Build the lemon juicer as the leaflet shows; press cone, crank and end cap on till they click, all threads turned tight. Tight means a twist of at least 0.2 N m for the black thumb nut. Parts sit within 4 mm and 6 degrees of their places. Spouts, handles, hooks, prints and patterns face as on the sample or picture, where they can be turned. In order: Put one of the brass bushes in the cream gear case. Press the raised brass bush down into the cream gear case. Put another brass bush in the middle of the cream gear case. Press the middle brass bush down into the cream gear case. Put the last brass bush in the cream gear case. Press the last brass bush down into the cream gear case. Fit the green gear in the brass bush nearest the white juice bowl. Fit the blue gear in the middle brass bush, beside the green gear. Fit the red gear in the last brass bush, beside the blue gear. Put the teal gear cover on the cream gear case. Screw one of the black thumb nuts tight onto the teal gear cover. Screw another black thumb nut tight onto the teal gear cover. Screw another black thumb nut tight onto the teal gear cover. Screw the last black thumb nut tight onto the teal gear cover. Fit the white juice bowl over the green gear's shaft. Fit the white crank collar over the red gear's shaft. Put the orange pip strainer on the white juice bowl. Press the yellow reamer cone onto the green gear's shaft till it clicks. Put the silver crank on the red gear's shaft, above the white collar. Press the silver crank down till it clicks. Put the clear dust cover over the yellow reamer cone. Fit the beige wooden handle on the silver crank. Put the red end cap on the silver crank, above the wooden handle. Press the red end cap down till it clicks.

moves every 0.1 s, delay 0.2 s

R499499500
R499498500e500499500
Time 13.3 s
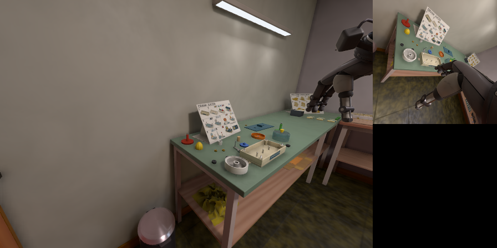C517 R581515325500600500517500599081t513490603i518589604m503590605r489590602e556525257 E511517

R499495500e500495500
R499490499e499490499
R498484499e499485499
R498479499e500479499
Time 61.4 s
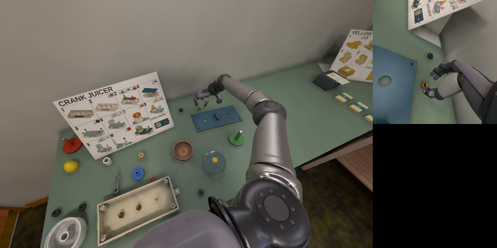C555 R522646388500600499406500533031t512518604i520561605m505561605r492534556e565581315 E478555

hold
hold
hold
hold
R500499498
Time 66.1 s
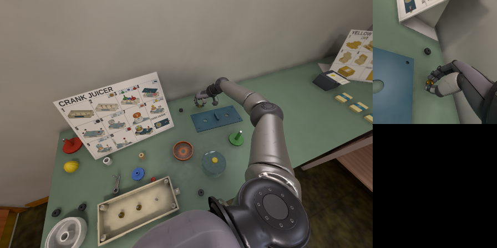C555 R521648389500600500408500539012t512525605i521548606m505551606r492535547e565582315 E478555

hold
B497501500
B487504500
B473508500
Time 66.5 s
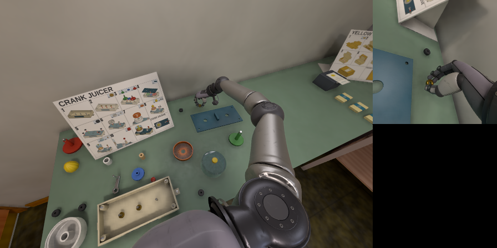C555 R521648389500600500408500539012t512525605i521548606m505551606r492536546e565582315 E478555

B459512500
B449514499
B442516499
B440517499
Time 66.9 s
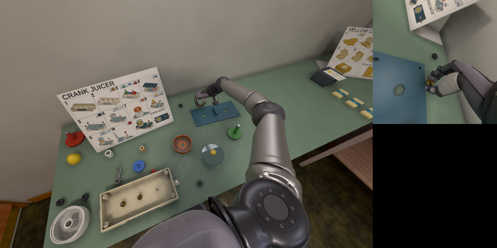C555 R522648389500600500408500538012t512525605i521548606m505551606r492536546e566582314 E478555

B442517500
B448515500
B457512499
B469509499
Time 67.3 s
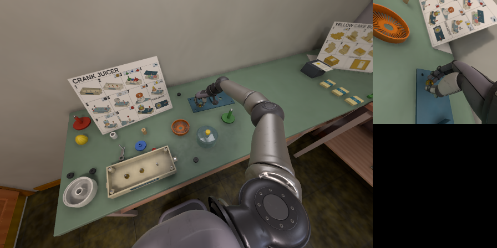C555 R521648390500600500408500539012t512525605i521548606m505551606r492536546e565582316 E478555

B483505500
R499502502499500499500
R498502503
hold
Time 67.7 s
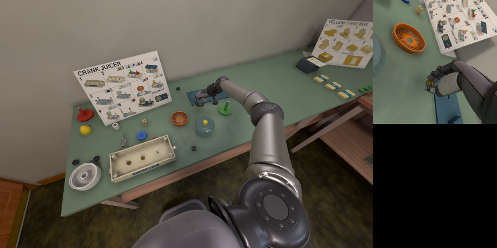C555 R522648390500600500408500539012t512525605i521548606m505551606r492536546e564582316 E478555

hold
hold
R490495485500499500500
R480492473500497500500t502512497i498495498
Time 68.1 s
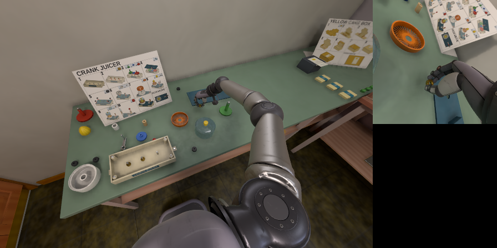C555 R521648389501600500408501539012t512525605i521548606m505551606r492536546e564582315 E478555

R470489459500496500500
R465487450500495500500
R462487445500495500500t502514496i499494498m500492497
R460487444500495500500t501516495i499493497m500491496e517486490
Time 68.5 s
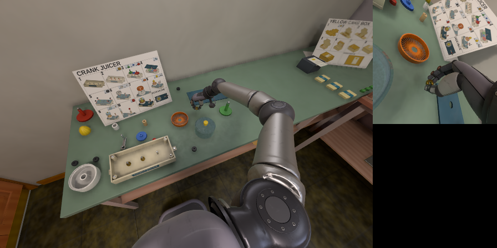C555 R513645378501600500406501535012t513525605i520548606m505551606r492536546e571577312 E478555

R460487444500495501500e512489493
R459487444500494501500e507491495
R459486444500494501500
R459487444500495500500
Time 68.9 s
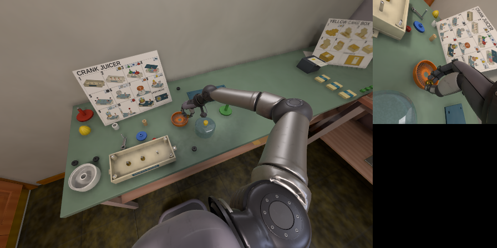C555 R500641359500600500404500529011t512525605i520548605m505550606r492536546e576572310 E478555

R460487445500495500500
R460488445499495500500
R460489445499495500500e485494509
R460494445499495500500
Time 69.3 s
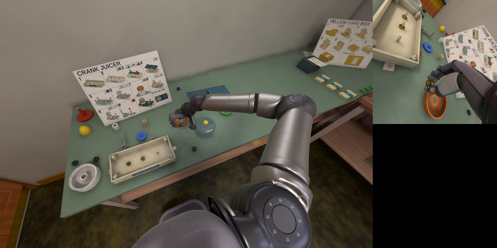C555 R486637340500600501403500523011t512525605i520548605m505550606r492536546e574568311 E478555

R461504447500495500500
R463514450500495501500
R469519457500495501500
R476518466
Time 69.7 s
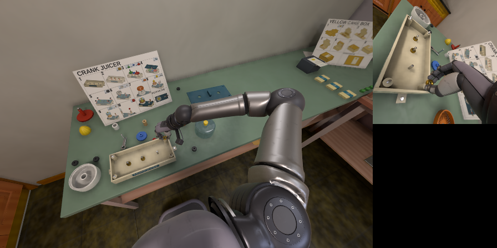C555 R473637322501600501401500517011t512525605i520548605m505550606r492536546e566568316 E478555

R485511480
R493505490500499500500
hold
hold
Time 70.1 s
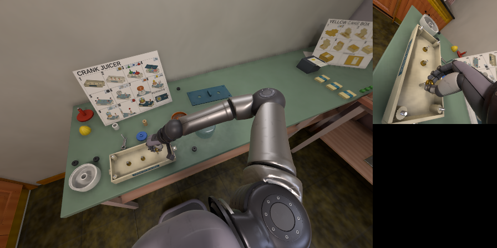C555 R467642313500600500401500514011t512525605i520548605m505550606r492536546e559571318 E478555

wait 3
R499500500
R499500501
hold
hold
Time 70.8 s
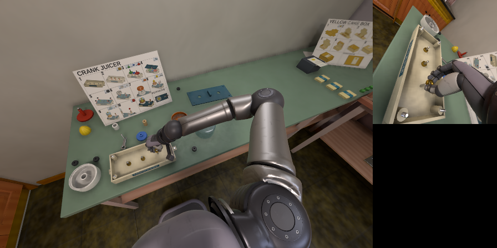C555 R467642313500600500401500513011t512525605i520548605m505550606r492536546e559571318 E478555

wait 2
R498501499501500500500
R498503499502500500500
R498504499503500500500
R498505499504500500500
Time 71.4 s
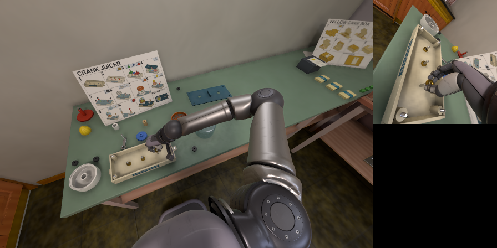C555 R467643314500600501401500513011t512525605i520548605m505550606r492536546e559571318 E478555

R499505498i499495499
R499505499
R499505499
R499505499
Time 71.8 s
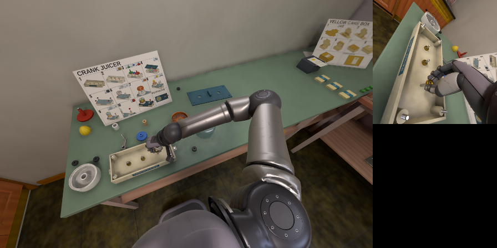C555 R467644314500600505401499513012t513525605i520548606m505550606r492536546e558573319 E478555

hold
hold
hold
Rt501512497i499495498m500493497
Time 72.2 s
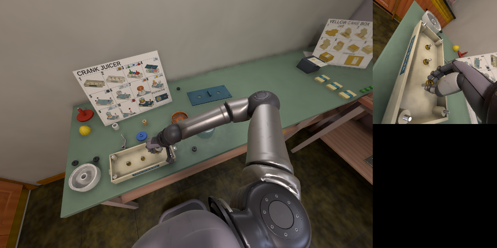C555 R466646314500600505401499513012t512525605i521548606m505550606r492536546e558574319 E478555

Rt500504499i500498499m500497499
Rt500499500i500501500m500501500
Rt500498500i500503500m500502500
Rt500497500i500504500m500503500
Rt500496500i500505500m500504500
Ri499507500m500505500r500499504
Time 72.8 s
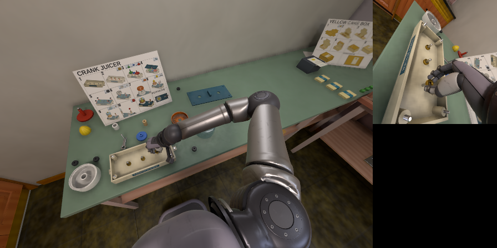C555 R466646314500600505401499513016t512523605i521550606m505552606r492536546e558574319 E478555

Rt500500499i499505500m500503499r500498506
Rr500498507
hold
Rt500501500r500500503
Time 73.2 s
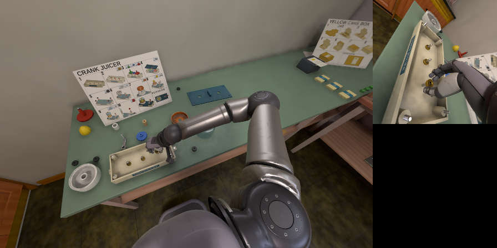C555 R466646314500600505401499513024t512520605i520557606m505557605r492534551e558574319 E478555

Ri500499500
R500498500
R501495500498500500500
R502492501496500500500
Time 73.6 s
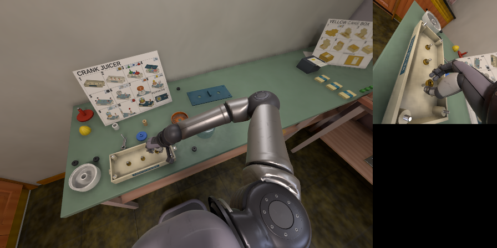C555 R467646314500600505401499513023t512522604i520557606m505557605r492534555e558574319 E478555

R501493501496500500500
hold
hold
hold
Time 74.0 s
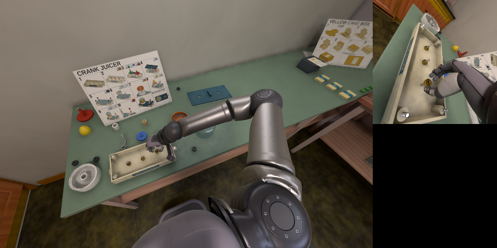C555 R467644314500600501401500513022t512522604i520556606m505557605r492534555e559571318 E478555

R500499499t500504500i500495500m500496500
Rt500505500i500494500
Rt500505500i500494500m500495500
Rt500505500i500495500m500495500
Rt500504500m500495500
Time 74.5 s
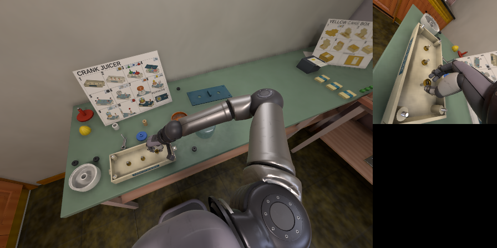C555 R467644314500600501401500513015t512525605i520552606m505553605r492534555e559571318 E478555

Rt500501500m500499500
Rt501506498i499496499m500498499
Rt500502499i500498499
R499499499t501507498i499496499m500496499r500500499
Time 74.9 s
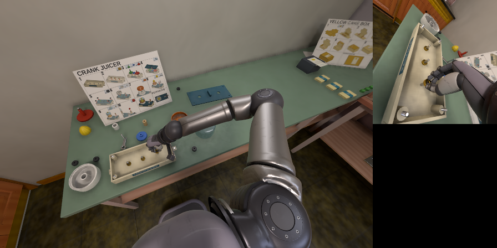C555 R467644314500600501401500513006t513530604i520547606m505549605r492534555e559571318 E478555

Rt501510497i499495498m499495498r500500497
Rt501511496i499495498m499495498
Rt499496502i501503501m500502502r500500502
hold
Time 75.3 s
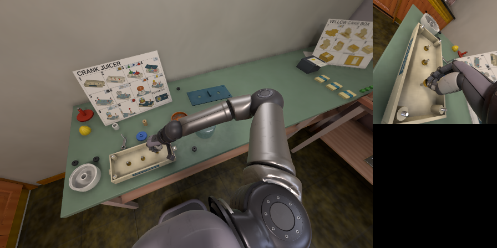C555 R467643314500600501401500513000t513537602i519544604m505544603r492534553e559571318 E478555

hold
Rm500501500
hold
R499501499
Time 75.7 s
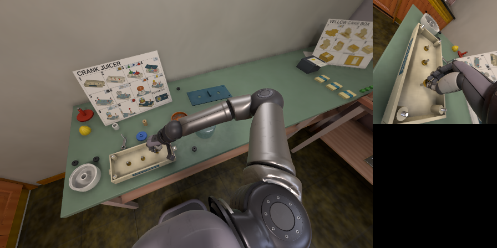C555 R467643314500600501401500513003t512532604i520547605m505547605r492534556e559571318 E478555

R499504499
R499508499
R500512499
R500516499i500501500e499513500
R500519499499500499500t501499500
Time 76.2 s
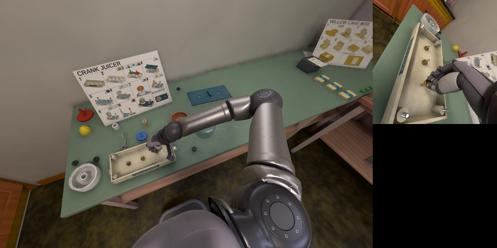C555 R467645314499600501401499513003t512532605i520546605m505547605r492534556e559572319 E478555

R500519499
R500518499m501501501
R500516499i500502500
R500512499m501502502
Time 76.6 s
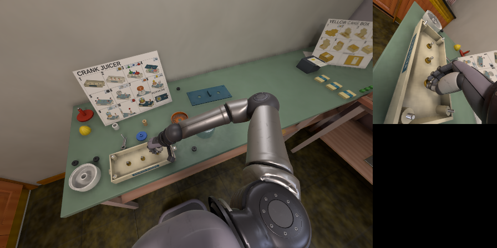C555 R467650314499600500401499513003t512531604i520547605m505546604r492534556e558576319 E478555

hold
Rt501501500i501503501m500503502
Ri501503502
Rm500504502
Rt502496500i501509502m500510502
R500506499t502486500i502520501m500520502
R500503499t501485499i502522501m500521501
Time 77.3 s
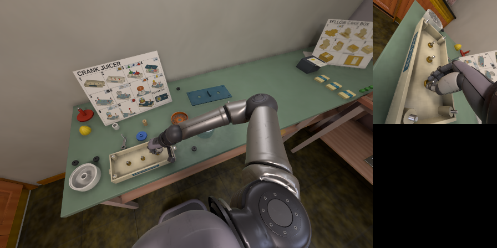C555 R467650315499600501401499513004t512530605i519546605m505546605r492534556e558576319 E478555

R499501500t500490499i501523501m500520501
Rt499497500i499503500m500506500
R500496499t499501501i499495500m500496500
R501494499m500493500
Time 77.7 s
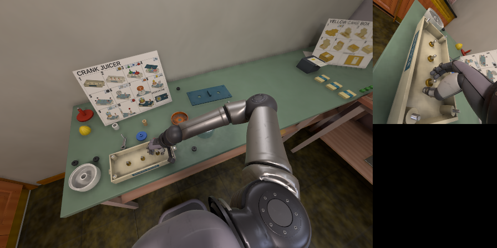C555 R467651314500600500401500513039t514516604i521568605m505568605r492534556e558576318 E478555

R505484502500501500500i500496500m500495500
R510473508500502500500t500501500
R522467517500503500500
R534467525500503500500
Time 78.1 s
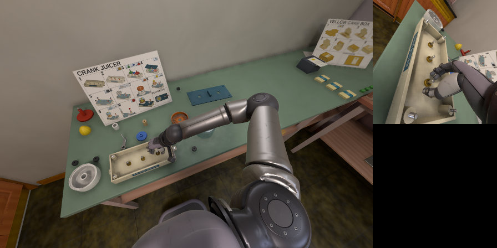C555 R469647315500600500401500514031t513518605i520561605m505561605r492534556e560573318 E478555

R544472531500504500500e544485477
R548477534500504500500e544491474
R549483535500504500500e540499473
R550487537500504499500e536503473
